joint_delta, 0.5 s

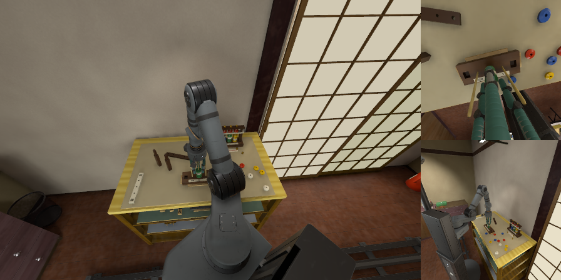R joints 42 -27 34 133 -3 14 -13, 446 -173 109, 0 0 -100, -10 -100 0, 40. Torso joints 829. Base. Camera 2 115 867, 54 -46 -70, -65 -76 0

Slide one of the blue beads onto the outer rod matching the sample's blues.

R495508395489463635465500 B500500500
